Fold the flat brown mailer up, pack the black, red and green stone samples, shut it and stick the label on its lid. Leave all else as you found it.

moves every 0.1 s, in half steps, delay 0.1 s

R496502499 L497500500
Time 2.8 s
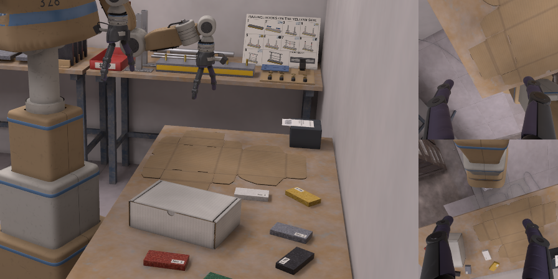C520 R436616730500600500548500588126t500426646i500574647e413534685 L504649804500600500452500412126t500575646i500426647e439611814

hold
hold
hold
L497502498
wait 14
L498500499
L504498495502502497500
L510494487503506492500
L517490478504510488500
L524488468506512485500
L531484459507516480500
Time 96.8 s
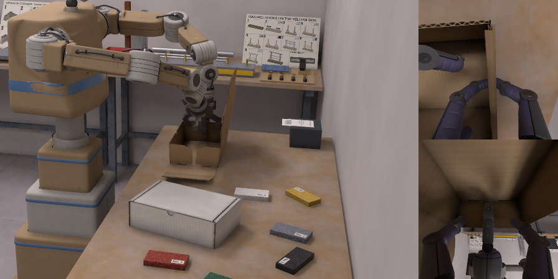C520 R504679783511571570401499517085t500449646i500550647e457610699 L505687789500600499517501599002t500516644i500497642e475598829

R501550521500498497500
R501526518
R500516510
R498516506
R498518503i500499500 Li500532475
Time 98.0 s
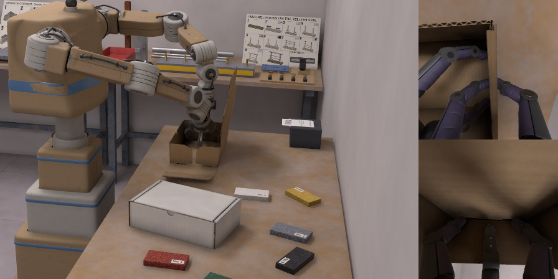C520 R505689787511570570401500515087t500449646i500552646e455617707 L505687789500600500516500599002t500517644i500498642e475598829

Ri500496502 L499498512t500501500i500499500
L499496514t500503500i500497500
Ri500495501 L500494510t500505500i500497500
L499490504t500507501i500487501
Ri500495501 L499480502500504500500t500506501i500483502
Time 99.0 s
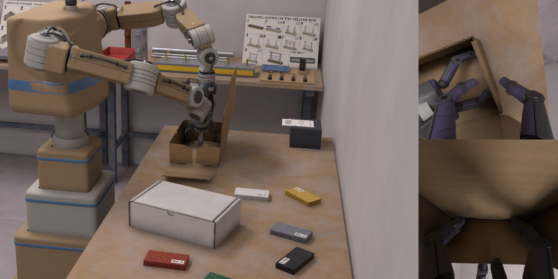C520 R505689787510570571401500515086t500448646i500551646e455616708 L505671791500600500548500588046t500532646i500469646e474586831

L500480500497560500500
Rt500501501i500494502 L500492503498558499500
L500496503498560499500
Ri500493502 L499498502500560500500
L500500500500558500500
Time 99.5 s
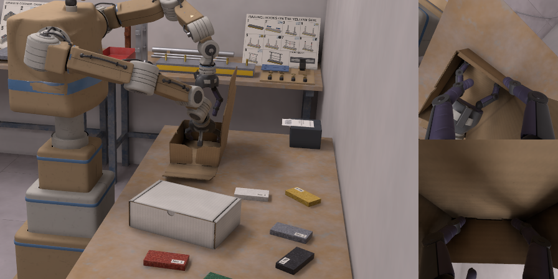C520 R505689787510570571401500515086t500449646i500552647e455616708 L506666791500600498590501543054t500536646i500465646e473579832

L499504502498558499500e492478491
L499506502498558499500
Rt500501500 L499506502500558497500
Ri500492501 L499506502500556497500
Rt500501499 L498510503500534500500
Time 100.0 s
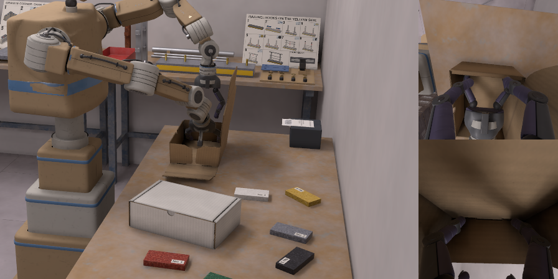C520 R505689787510570571401499514086t500449646i500551647e455617708 L506667791500600498599500489054t500536646i500465646e472576830

L499512502
hold
Ri500492500
hold
Rt500502501
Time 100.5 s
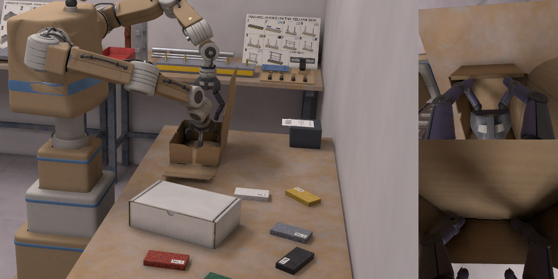C520 R505689787510570571401499514086t500448645i500551646e455617708 L506668791499600498599500485054t500536646i500465646e472576830

hold
R499516502i500492501 L498508503
R499516504t500503501 L499514504
L499514504e502506504
R498514503 L498512503e502506504
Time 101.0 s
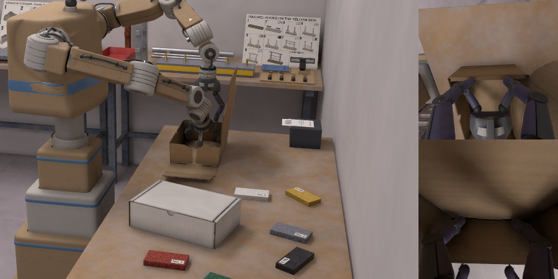C520 R505689787510570571401500515086t500449646i500552646e455617708 L506670791500600498599500485054t500536646i500465646e472578830

L498514503i500500501e502506501
R498512503i500491501 L498518503
Ri500491502 L498520503
R499510502i500491502 L498522503
L498524503
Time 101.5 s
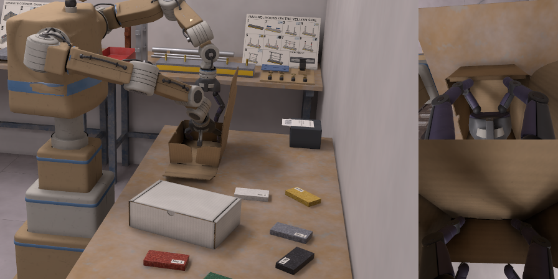C520 R505689787510570570401500515085t500448646i500550647e455617708 L506670791500600498599500485055t500536646i500464646e473579830

Rt500503500 L498526503i500500502
R500510500t500503500 L496528505t500501501i500500502
L496528505
L496528505
Ri500493500 Li500500503
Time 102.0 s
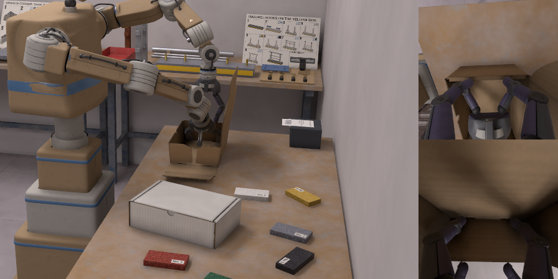C520 R505689787510570570401499514083t500450646i500549647e455617708 L506670791500600498599500485055t500535645i500464645e473579830

hold
Ri500494500
Rt500501499 Lt500502502
Li500500503
hold
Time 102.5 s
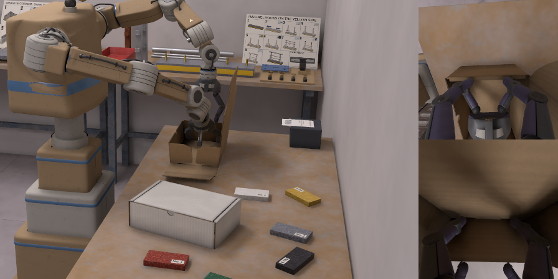C520 R505689787510570570401499515082t500451646i500549647e455617708 L506670791500600498599500485054t500535646i500464646e473579830

Rt500499500i500495500
hold
R502508501
R502506507t500499501 L496528505t500503500
R504506511498500499500t500498501i500496501
R503506512
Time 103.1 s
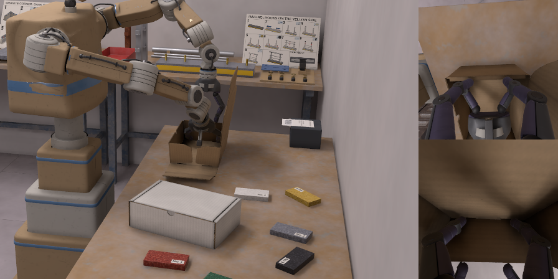C520 R505689787510571570401500515082t500451646i500550646e455617709 L506670791499600498599500485054t500536646i500465647e473579830

R501506516
R501506516t500496500i500495501
R502504511
R499500504t500495500 Li500499502
R500498500
R500500497 L498526503
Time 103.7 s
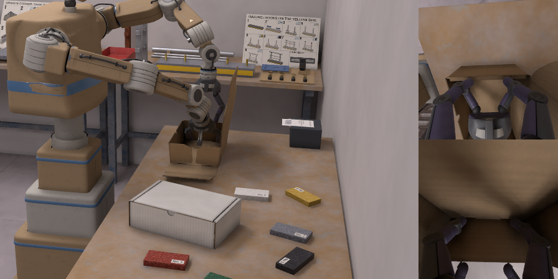C520 R505689787510571570401500514084t500448646i500549647e455616708 L506670791499600498599501485054t500536646i500465647e473579830

R500504497t500501500i500497501 L496524505i500499502
R498510499i500501500 L496520505
R500514500t500502500i500503500 L496516505t500503501
Ri500504499 L496510505
R498514499 L498504503
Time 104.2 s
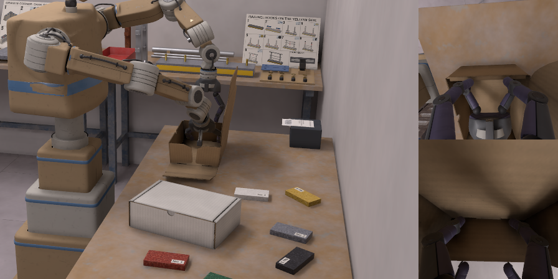C520 R505689787510570571401499515083t500449646i500548647e455617707 L506670791499600498599501485054t500536646i500465647e473579830

Ri500503500 L499500502
R496514499i500503500 L497498500t500499500i500497501
Li500498500
Ri500503501 Lt500498499i500500499
Rt500499500 Li500501498
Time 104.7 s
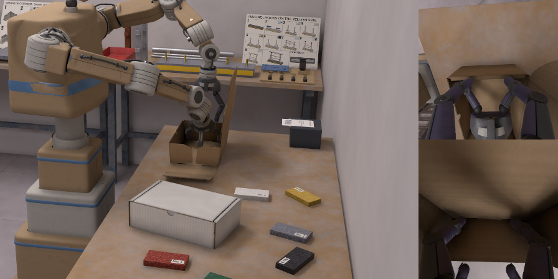C520 R506689787510570571401500515083t500450646i500549646e455617707 L506670791499600498599500485057t500537646i500463648e472578831

hold
R494510501i500504501 L498506503
R493504502t500498500 L498512503
R493498502 L496514502
R494492501t500499500i500505500 L497512500
R500492497t500501500
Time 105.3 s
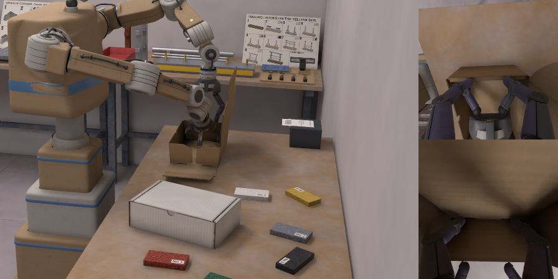C520 R505689787510571570401500514087t500448646i500552647e456615706 L506670791499600498599500485055t500536646i500464646e473579831

R498498493t500501500 Li500500501
R498508493i500498499 Lt500500501
R498518496
R498520499i500498500 L496510502i500501502
R498514499 L496506502
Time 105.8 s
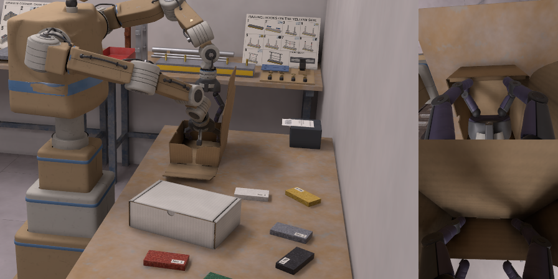C520 R505689786510571570401500515086t500449646i500552646e456616706 L506670791500600498599500485055t500536646i500464646e473579831

R498514499i500498501 L497502500
L497496500
L497494500
Ri500497501 Li500500499
hold
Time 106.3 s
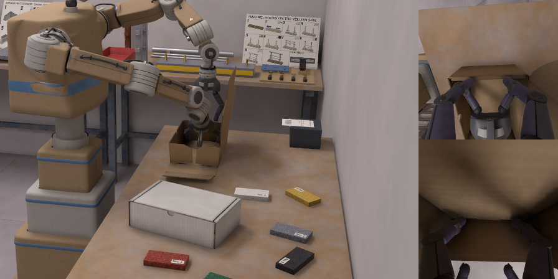C520 R505689786510570571401500514086t500450646i500552646e456617706 L506669791499600498599500485054t500536647i500465648e472578831

Rt500499501
Ri500496501 Li500499500
R498504496 L497500500t500508500i500492500
R496480489t500498500 L497494500
R494450478496500499500t500504499i500494500 L498492493t500508500i500491500
R492426464493500500500e514422455 L494492478t500509500i500490500
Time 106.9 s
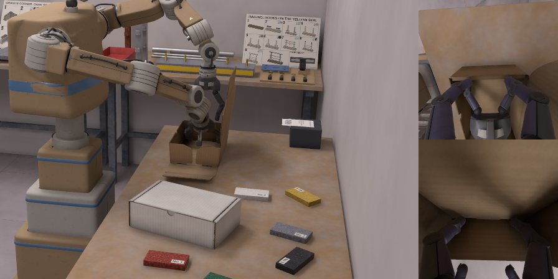C520 R505686785510571570401500515084t500448647i500549647e457612701 L506668791499600498599500485067t500543647i500459647e472577831

R489420452489500502500t500504500i500496500 L492504471
R488428440488502503500t500502500i500497500 L493526480
R487442428490504503500t500502500 L494542491t500502499
R485464414493506502500t500498500i500500499 L497546498
R483482407495508504500t500511500i500481498 L499540504i500499500
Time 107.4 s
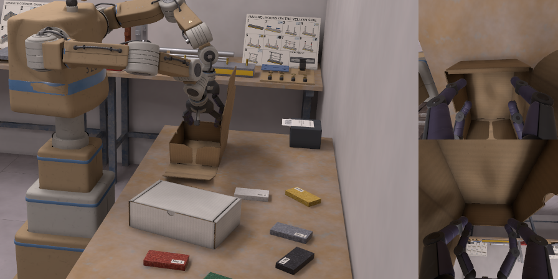C520 R502668769512577563402501518073t500454646i500544647e456595684 L505673786499600498599501485084t500551646i500450647e473582826

R482490401495510504500t500503500i500499500 L501522516
R482494401496512502500t500510499i500488499e468470423 L501506528
R483494404494512501500t500497500i500508501 L503500540
R484494402494510501500 L505500544
R485496404496510502500 L503502535
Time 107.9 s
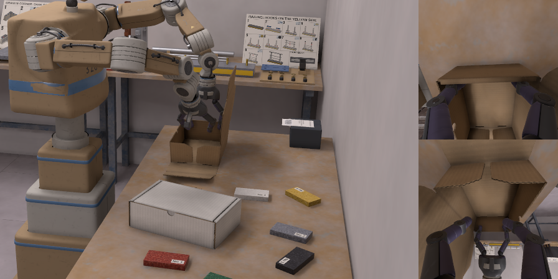C520 R498664742518580558404501528061t500460646i500537647e446590663 L506677793500600498599500485085t500551646i500450647e474583833

R488502403499512502500 L498500503494500501500
R493506404500514500500 L491494453486500502500
R494510402502514501500 L484498415475500503500
R495510401503514500500 L483512404464500505500
R498512403501516498500e451498455 L483526407457500507500
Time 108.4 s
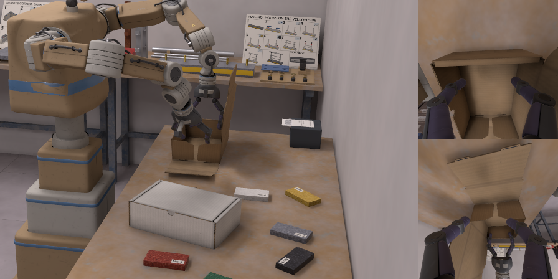C520 R496665715524580555408500540069t500457646i500542647e433591646 L504676783498599484599500485085t500551646i500450647e475586834

R497512405501516498500e454496465 L485536411452500507500
R499522419501514496500 L489544429459498504500
R500546444496512485500 L492552461476498502500
R499568464495510476500 L497550488
R502574471495508474500 L498540499497500500500
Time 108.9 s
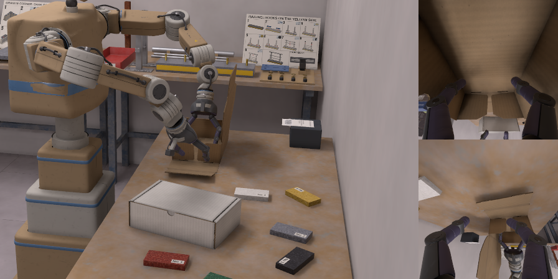C520 R496671694535578552414505551069t500457646i500543647e423594639 L501685764493590456599500485085t500551646i500450647e476599836

R503558477494506478500 L499526502
R500532490497504488500
L496520505
Lt500500501
Li500501501
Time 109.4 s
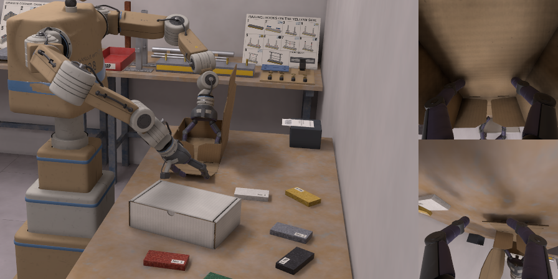C520 R497683689549573548418519554069t500457646i500543647e419603636 L502689764493589454599501485086t500551645i500449646e476603835

hold
hold
R502500504 Li500502502
hold
hold
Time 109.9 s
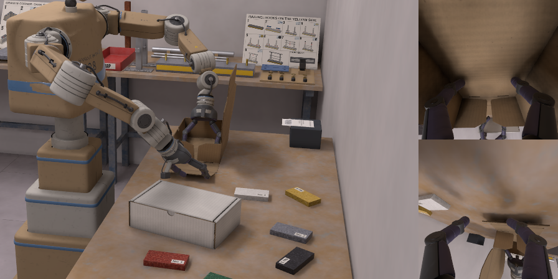C520 R497683689549573548418519554069t500457646i500543647e420603637 L502689764493589454599500485086t500551646i500448646e476603836

hold
R500510503 Li500503501
R502522507
R502524511
R500518513
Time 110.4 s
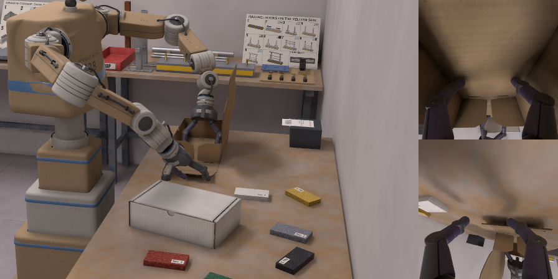C520 R498686690549573548418519554069t500457646i500543647e421605638 L502689764493589454599500485086t500551646i500449646e476603836

R502510517 Li500504501
R501506521
R502502524 Li500504502
R503498525
R503492520498504503500
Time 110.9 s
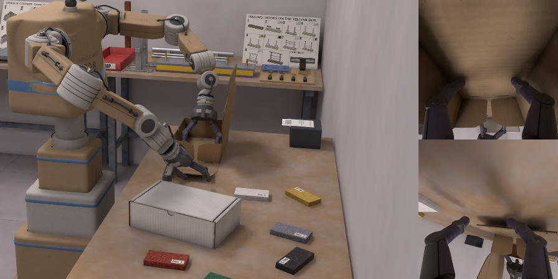C520 R499687695549573548418519554068t500457646i500542647e424606639 L502689764493589454599500485086t500551646i500449646e476603836

R500484517497510508500t500501500i500499500 Lt500501500
R497476518496518512500t500502500e515462506
R495470519495524514500t500501500i500500499e517458510 Le502498494
R495468526494528518500t500506500i500492499 Li500505501
R496468532494530521500t500512498i500484497
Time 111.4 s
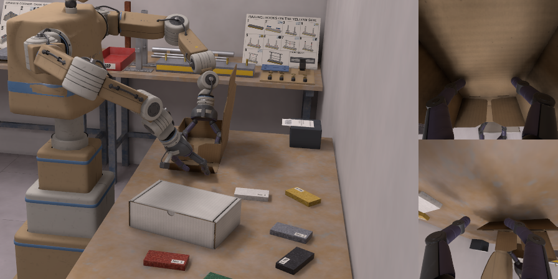C520 R498680699547580537426512566061t500459646i500537646e428598642 L502689764492589454599501485086t500551646i500449647e476602835

R497470538496530522500t500521496i500473493
R497470540497530523500t500520495i500476493
R499468542499530524500t500494502i500514504
R499464544499530524500t500489504i500524507 Lt500500501
R498464549502528524500t500489503i500528506
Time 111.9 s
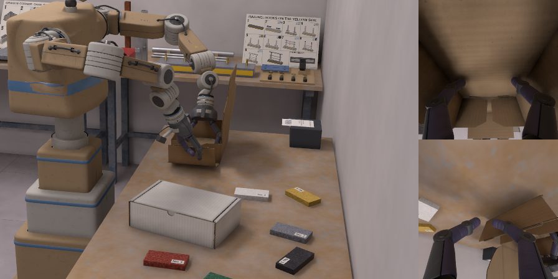C520 R497671709537590525446499584040t500469646i500526646e439589653 L502689764492589454599501485086t500551646i500449646e476602835

R499468552505528526500t500498501i500517502
R501470558508528526500i500511500
R503474562507526523500t500501500i500506500
R502482564507526523500i500501500
R502490564510526523500i500498500
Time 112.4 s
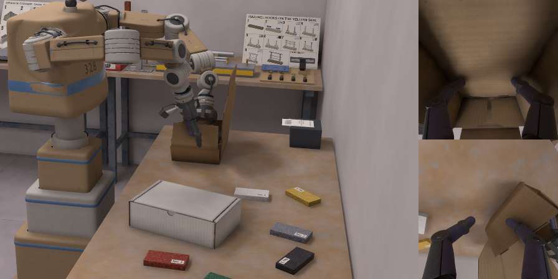C520 R497664722523595523467485593057t500468646i500541648e447585665 L502689764493589454599500485085t500551646i500449646e476602835

R502500564513526520500i500497500 Li500505501
R501510561512526517500i500496499e519502547
R501520558514526518500i500496499
R501528551515526516500i500497499
R498534536514524515500i500499500 Li500506502
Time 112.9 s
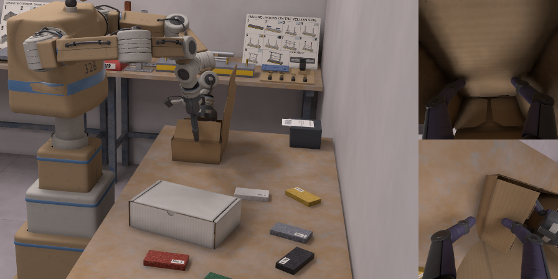C520 R497666739511595530496470595047t500468646i500532646e453587678 L502689764493588454599500485085t500551646i500449646e476602835

R495536519509522514500i500502501 Lt500500499
R496538512503516512500i500503501
R498536509498508509500i500504501 Li500506501
R502536507491504506500
R505534504485502504500t500501500i500501501 Lt500500501
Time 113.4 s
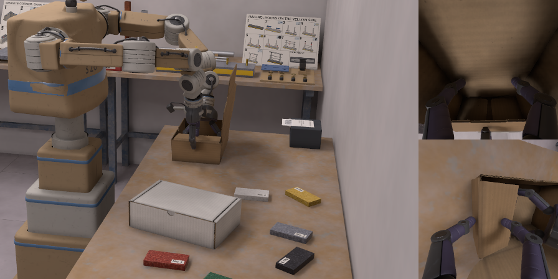C520 R497675744505595532514468594048t500468646i500533646e456596685 L502689764492588454599501485086t500552645i500449647e476602835

R503532500484500501500t500506499i500491499
R501528498487500500500i500489499 Lt500499501
R500528497489500502500t500505499i500490498
R498526496489500502500t500505499i500492499
R498520496487500500500t500506499
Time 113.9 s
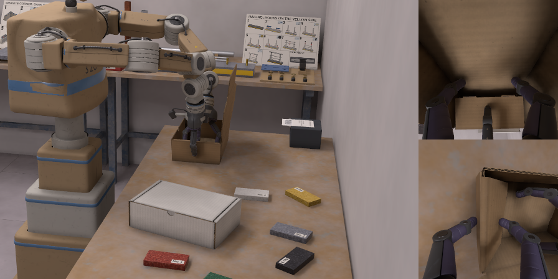C520 R498683743503598521515479597035t500473645i500525645e458598694 L502689764492588454599501485086t500552646i500449646e476602835

R500514497487500500500t500506499i500496500
R500512497489500502500t500506499i500494499
R500512497489500502500t500506499i500492499
R500510497t500506499i500490498 Lt500499501
R500506497500500500500t500507499i500490498
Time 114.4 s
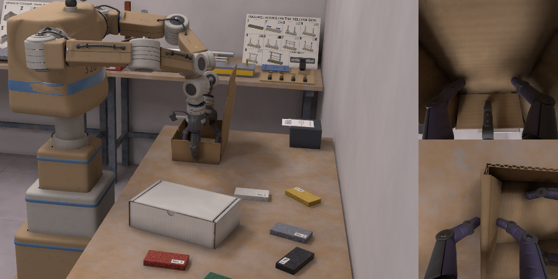C520 R498685742502599511515489598024t500479645i500520645e458598702 L502689764492588454599501485086t500551646i500449646e476602835

R499504494t500508498i500490498
R499502494503500500500t500509497i500489497
Rt500509497i500487496 Lt500498500
R501502496503500500500t500509497i500485495
R501500496504500498500t500510497i500484494
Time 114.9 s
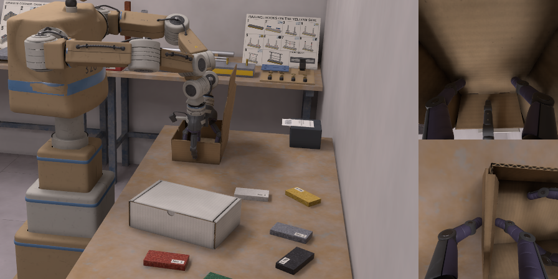C520 R498685741501599513515487598019t500483644i500518645e458598699 L502689764493588454599500485085t500551646i500449646e476602835

R499500494t500510497i500482494
R499500494503500500500t500511496i500480492
R500500493503500500500t500512496i500478491 Li500507501
R500500493503500500500t500513495i500476490
R499500492503500500500i500475489
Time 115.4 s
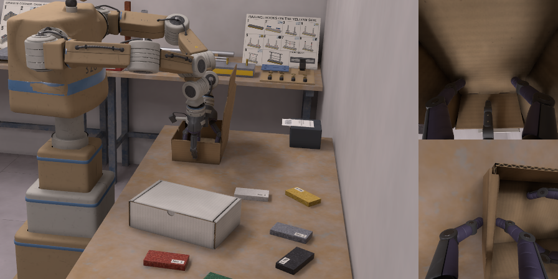C520 R498685741502599516514484598018t500485644i500519646e458598696 L502689764492588454599500485085t500551646i500449646e476602835

Rt500513494i500473488
Rt500513494i500471487 Li500507502
hold
Rt500515493i500469485
R500500493498502499500
R500504493492502501500t500516493i500467484
R499506494484500501500t500517492i500466482
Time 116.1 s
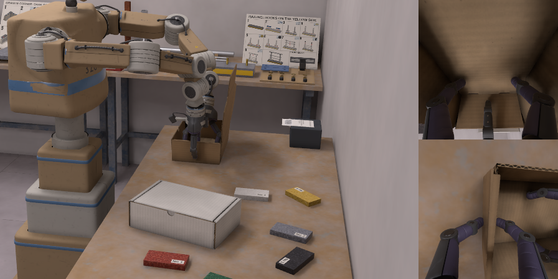C520 R497685741502599517514483597017t500485644i500519646e458598695 L502689764492588454599501485085t500551646i500449647e476602835

R499510494479500501500 Li500507501
R501512496478500503500t500518491i500464481
R500512493483500502500 Li500507501
Rt500521490i500464482
R498512489497502500500t500522489i500464481
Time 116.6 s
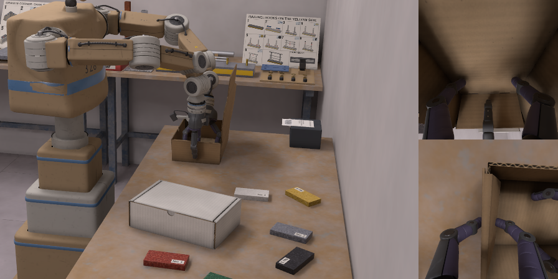C520 R498685741500600503514497599017t500484644i500518644e458598708 L502689764492588454599501485085t500552646i500450647e476602835

Rt500523488i500463480
Ri500462480 L496520502t500497500
Rt500524487i500461478 L496508495498500499500
L495496484493500500500
Rt500526486i500459477 L493496467480500500500i500506500
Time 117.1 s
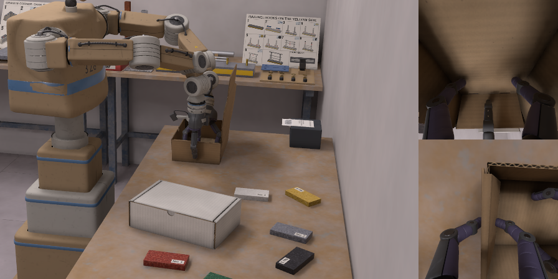C520 R498685741500600503514497599017t500485644i500518644e458598708 L502689764492588453599501485085t500552646i500450647e476603835

L491500456470498503500t500501500i500500499
R496510495t500527485i500460477 L491506456468498503500i500495499
L493506457469500504500
Rt500526485i500467480 L491504463480500503500i500496500
L492504471
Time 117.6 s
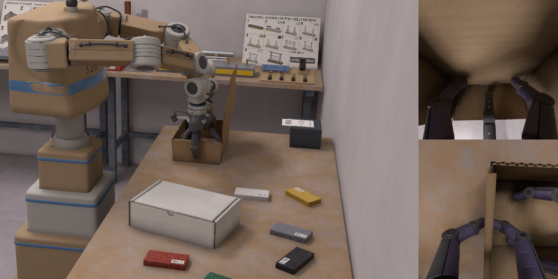C520 R498686740500600502515498599002t500489643i500508641e458598708 L500689751489573432599501485083t500551646i500451647e475613838

L494504475498500499500
L495504476498500499500i500499500
L495502476
L497502478
L498504486
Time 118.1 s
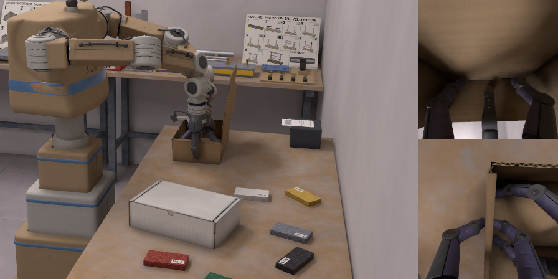C520 R498686740500600502515498599002t500489643i500508642e458598708 L499689745490572431599500485084t500551646i500450647e474614833

L496504495
L497512498t500501500
L497522498
L496522499
hold
